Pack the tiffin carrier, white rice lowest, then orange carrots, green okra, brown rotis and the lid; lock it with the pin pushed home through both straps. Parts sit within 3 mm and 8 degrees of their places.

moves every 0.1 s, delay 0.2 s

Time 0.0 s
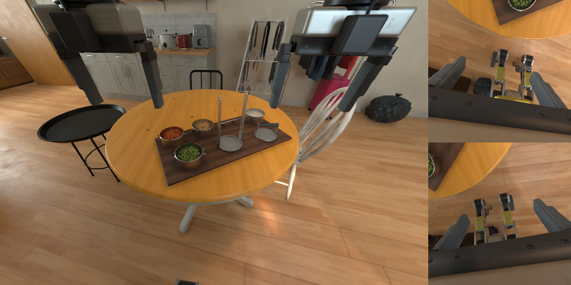C539 R541524307500600500599500488110e597482263 L459524309500600500599500489110e399483272

hold
R500497500 L500497500
R500490500e500491500 L500490500e500491500
R500482500e500482500 L500482500e500482500
R500477500e500478500 L500478500e500478500
R500477500e499479500 L500477500e500479500
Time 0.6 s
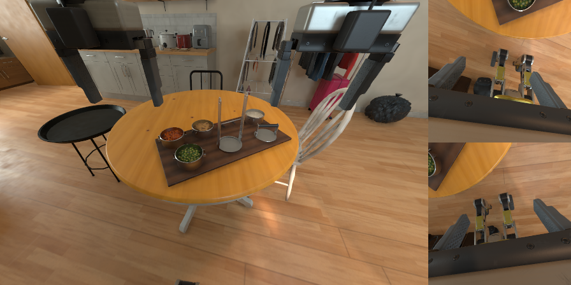C539 R541524307500600500599500488110e597482263 L459523309500600500599500489110e399483272

R500480500e500480500 L500480500e500480500
R500487500e501483500 L500487500e499483500
L500495500
hold
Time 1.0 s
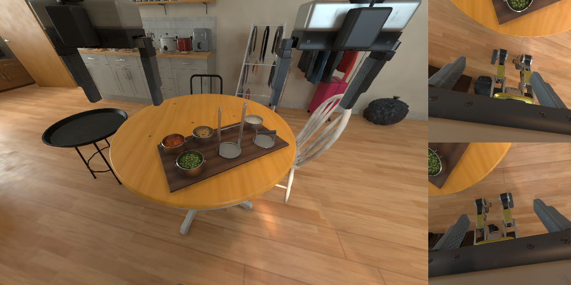C539 R541523307500600500599500488110e596483263 L459523309500600500599500489110e399484272

hold
hold
hold
B500500499
B500500494
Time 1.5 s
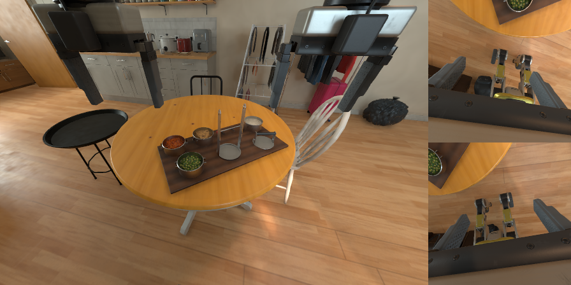C539 R541524307500600500599500488110e597482263 L459524309500600500599500489110e399483272

B500500487
B500500478
L501500500 B500500469
R501500500 B500500461
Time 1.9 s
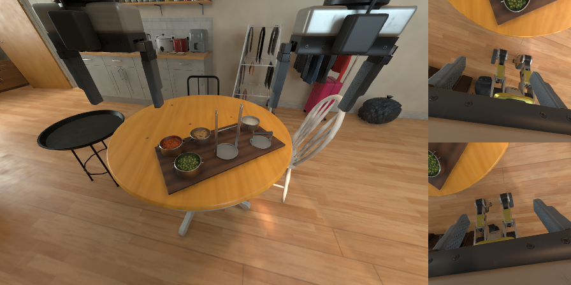C539 R541524307500600500599500488110e597482263 L459524309500600500599500489110e399483272

B500500454
B500500448
R500500499 B500500442
B500500436
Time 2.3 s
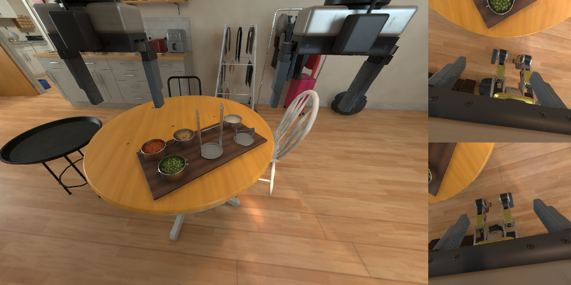C539 R541524307500600500599500488110e596482265 L459524309500600500599500489110e398483270

L501500500 B500500431
R501500500 B500500427
B500500424
B500500421
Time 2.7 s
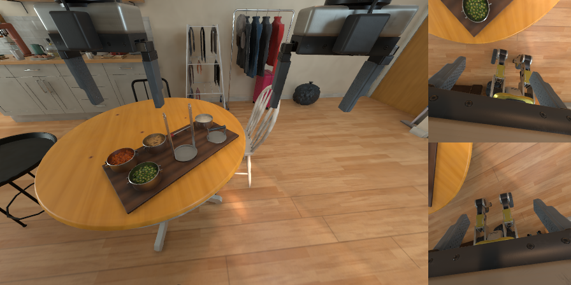C539 R541524307500600500599500488110e596482265 L460524309500600500599500489110e398483269

B500500420
B500500420
B500500420
B500500421
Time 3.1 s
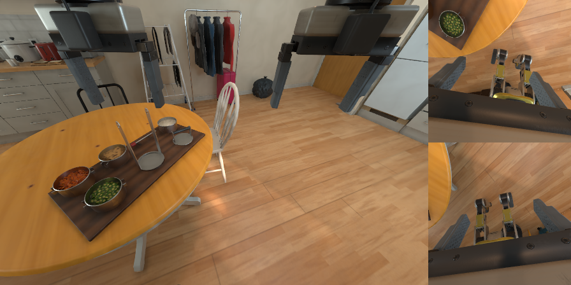C539 R541524307500600500599500488110e596482266 L460524309500600500599500489110e397482269

B500500424
B500500427
B500500431
B500500436
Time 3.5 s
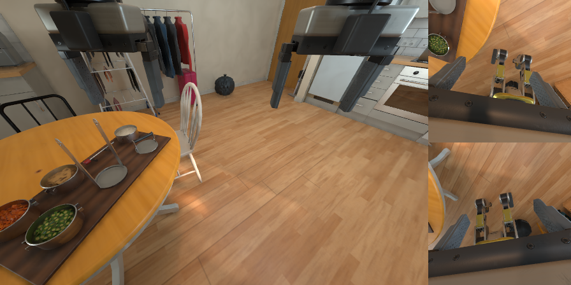C539 R541524307500600500599500488110e597482262 L460524309500600500599500489110e399482272

B500500441
B500500447
B500500454
R499500500 L499500500 B500500462
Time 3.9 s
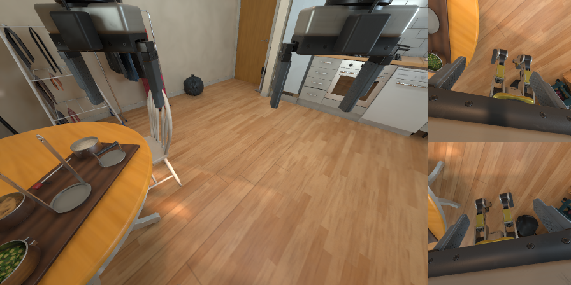C539 R541524307500600500599500488110e596482265 L460524309500600500599500489110e398482270

B500500469
B500500477
B500500486
R499499501 L499500500
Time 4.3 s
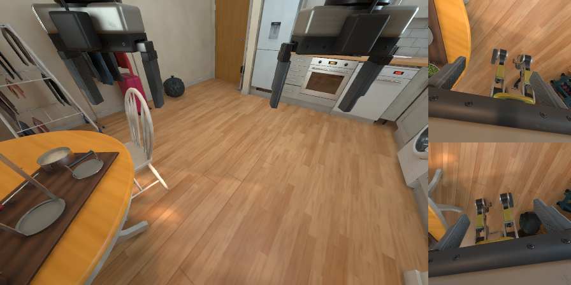C539 R541524307500600500599500488110e596482263 L459524309500600500599500489110e399483271

B507500503
R499500500 B520500511
B535501520
B546501527
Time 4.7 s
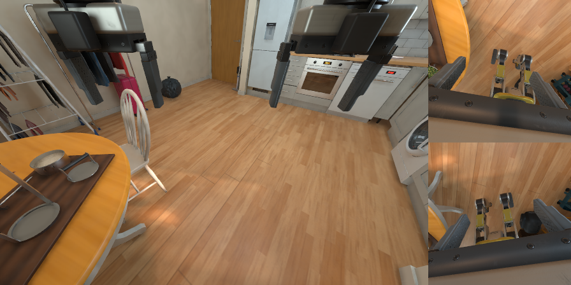C539 R541524307500600500599500488110e597482264 L459524309500600500599500489110e399483273

L499501501 B554501531
B557502532
B557502532
B551501529
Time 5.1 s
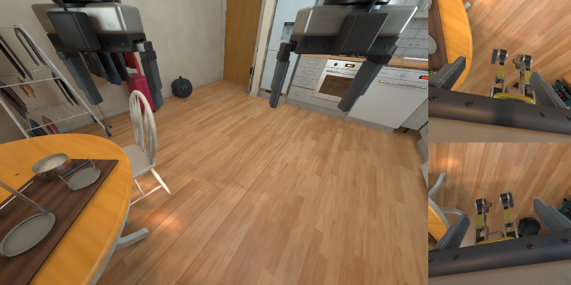C539 R541524307500600500599500488110e597482258 L459524309500600500599500489110e399483270

B541501524
B529501517
L500499498 B515500509
B504500504
